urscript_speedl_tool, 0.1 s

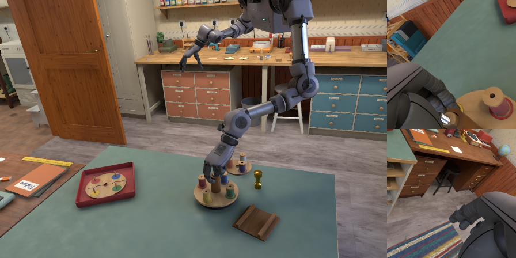R -53 488 1770, 0 100 0, -97 0 -22, 96, tips 15 -12 123, 26 105 124, 5 106 125, -16 106 122, -40 102 103. L 21 666 917, -2 100 1, 78 2 62, 27, tips 15 -25 124, 22 -68 125, 5 -66 125, -12 -43 56, -28 -40 51. Base. Camera 763, -4 45 89, 100 9 0

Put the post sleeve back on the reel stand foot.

speedl(in_tool([0.000, 0.000, 0.000, 0.00, 0.00, 0.00]), a=5) # right
rq_move(0) # right
set_thumb([0.000, 0.000, 0.000]) # right
set_index([0.000, 0.000, 0.000]) # right
set_middle([0.000, 0.000, 0.000]) # right
set_ring([0.000, 0.000, 0.000]) # right
set_little([0.000, 0.000, 0.000]) # right
speedl(in_tool([0.000, 0.000, 0.000, 0.00, 0.00, 0.00]), a=5) # left
rq_move(186) # left
set_thumb([-0.001, 0.041, 0.000]) # left
set_index([0.000, -0.030, 0.000]) # left
set_middle([0.000, -0.020, 0.000]) # left
set_ring([0.000, 0.000, 0.000]) # left
set_little([0.000, 0.000, 0.000]) # left
set_base([0.000, 0.000, 0.00])
